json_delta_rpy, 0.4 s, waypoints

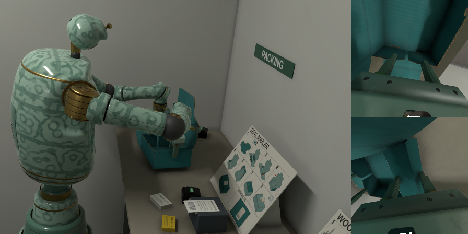R 498 1 95, 3 29 -96, -6 -96 -29, 51. L 495 234 87, -1 0 -100, -100 6 1, 65. Base. Camera -111 -1577 869, 34 88 -34, 94 -32 10

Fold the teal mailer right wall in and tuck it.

{"right": {"position": {"x": 1.4, "y": -1.0, "z": -6.0}, "rotation": {"roll": 0.4, "pitch": 0.1, "yaw": -0.1}}, "left": {"position": {"x": 0.8, "y": -0.3, "z": -3.1}, "rotation": {"roll": -0.2, "pitch": -0.1, "yaw": 0.1}, "grip": 0.59}}
